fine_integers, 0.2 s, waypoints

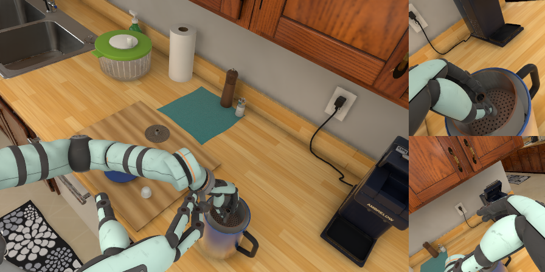R 344 -84 521, 44 84 -31, 88 -47 -3, 81, tips 13 -10 103, 18 89 104, 3 90 105. L 589 10 153, 4 -32 -95, -100 -3 -3, 10, tips 13 -28 105, 18 -52 105, 3 -49 106. Base. Camera 276 -252 813, 43 55 -71, 85 -52 11
34366,-8431,52117,-18441,-10773,-13097,8060,1259,-1033,10330,1784,8897,10428,338,8962,10529,58907,977,15333,20867,-20274,3750,1015,1338,-2776,10463,1760,-5192,10517,293,-4910,10573,0,0,0

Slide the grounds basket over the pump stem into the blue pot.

34349,-8425,52124,-18441,-10778,-13104,8060,1258,-1031,10331,1785,8896,10429,337,8961,10529,58814,961,13070,20865,-20279,3748,0,1394,-3193,10352,1790,-4891,10450,307,-4782,10524,-2,-9,1
